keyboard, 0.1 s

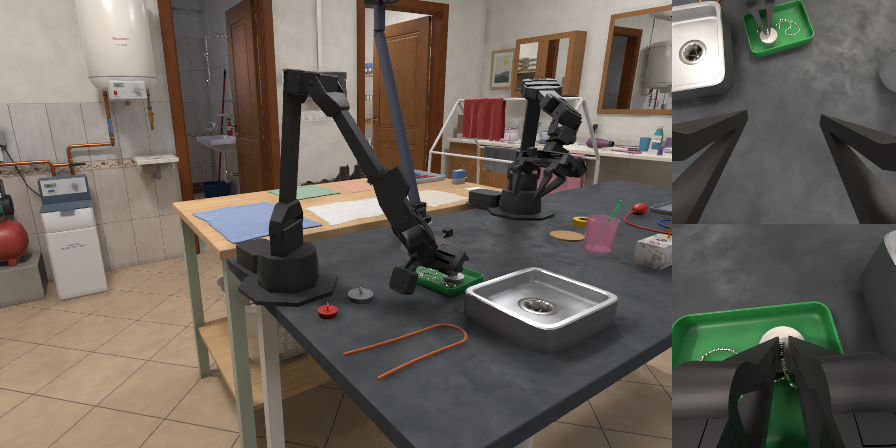R 247 361 849, 59 69 42, 58 0 -82, 8. L 453 220 984, -48 85 -23, -33 6 94, 66. Camera 1207, -1 28 96, 100 2 0

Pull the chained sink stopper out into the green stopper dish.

R> a1 r2 z19
